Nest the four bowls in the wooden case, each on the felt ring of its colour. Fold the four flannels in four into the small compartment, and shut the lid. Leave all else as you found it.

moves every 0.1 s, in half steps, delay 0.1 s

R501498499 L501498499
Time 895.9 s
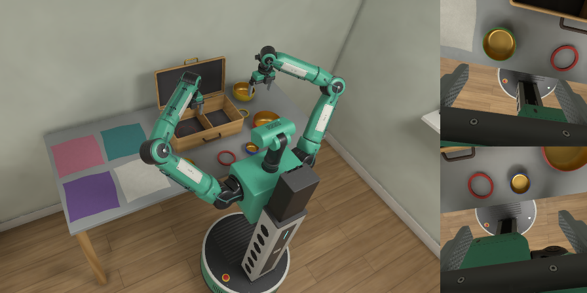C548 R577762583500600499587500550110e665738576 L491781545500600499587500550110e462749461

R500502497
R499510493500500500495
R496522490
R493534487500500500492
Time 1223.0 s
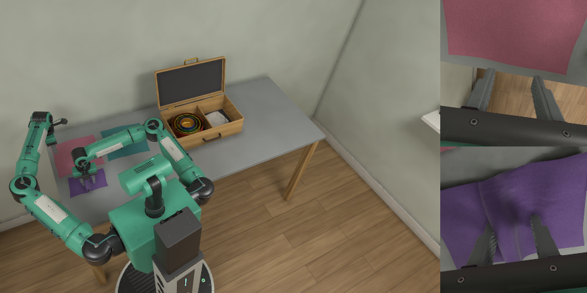C548 R366871502501600500593499538042e449801541 L318845534500600500549500413046e330800443

R503504500500500500493
hold
hold
hold
R503504500500500500492
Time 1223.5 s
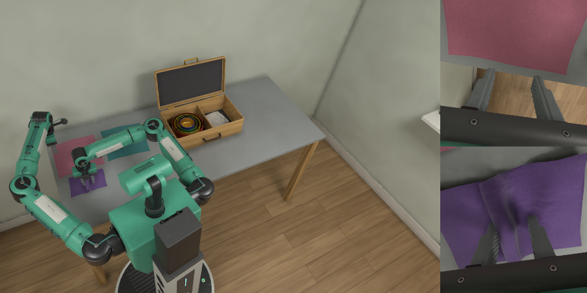C548 R366871502501600500593499538036e449801541 L318845534500600500549500413046e330800443

hold
hold
hold
R503502500500500500493
hold
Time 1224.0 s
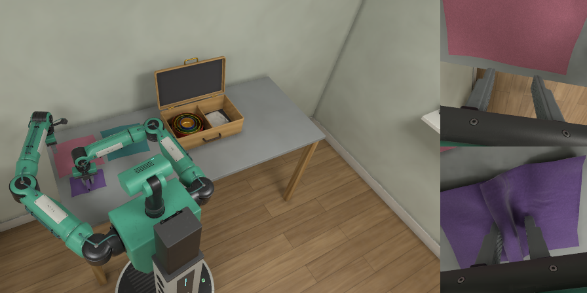C548 R366871502501600500593499538022e449801541 L318845534500600500549500413046e330800443

R503504500
hold
R503504500500500500492
hold
hold
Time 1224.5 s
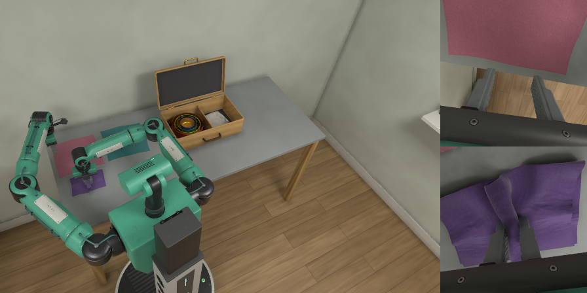C548 R366871502501600500593499538015e449801541 L318845534500600500549500413046e330800443

hold
R503504500500500500495
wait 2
R503502500
R503504500500500500494
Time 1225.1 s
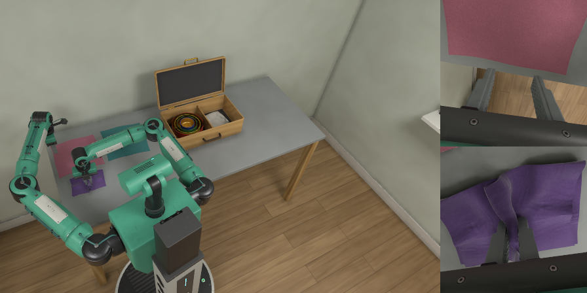C548 R366871502501600500593499538012e449802541 L318845534500600500549500413046e330800443

R503504500500500500494
hold
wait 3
R503504500500500500506
hold
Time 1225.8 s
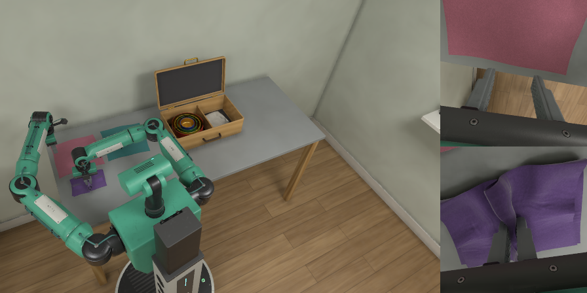C548 R366871502501600500593499538009e449802541 L318845534500600500549500413046e330800443

hold
hold
R503502500500500500508
R503504500
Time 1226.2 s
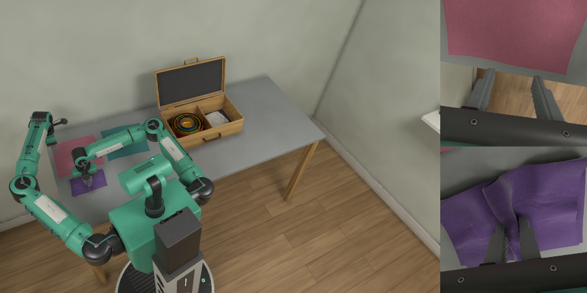C548 R366871502501600500593499538023e449802541 L318845534500600500549500413046e330800443

hold
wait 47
R503502500500500500507
hold
hold
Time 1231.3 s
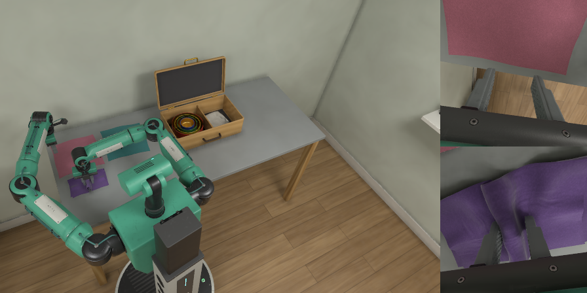C548 R366871502501600500593499538029e449802541 L318845534500600500549500413046e330800443

hold
R503504500500500500507
hold
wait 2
R503504500500500500507
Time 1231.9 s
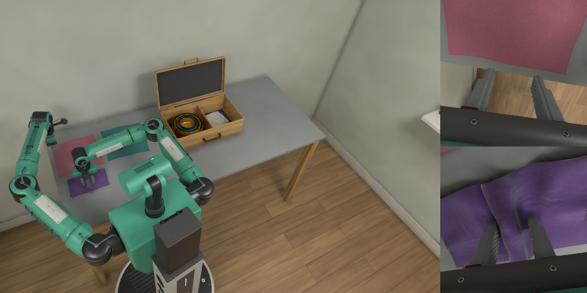C548 R366871502501600500593499538036e449802541 L318845534500600500549500413046e330800442

hold
hold
hold
R503504500500500500508
hold
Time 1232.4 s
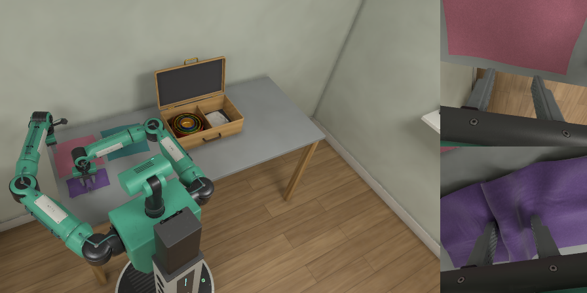C548 R366871502501600500593499538051e449802541 L318845534500600500549500413046e330800443

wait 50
R503496500
R503496500500500500495
R500496497
R497496494500500500494
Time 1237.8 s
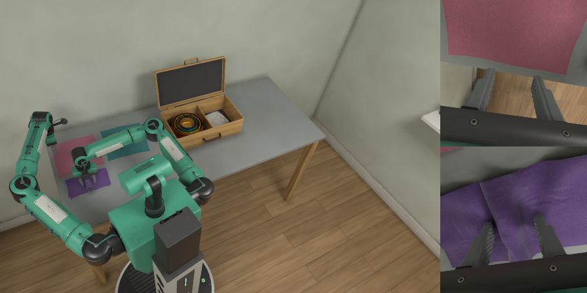C548 R366871502501600500593499538046e449801540 L318846534500600500549500413046e330800442

R497496494
R499498496
hold
hold
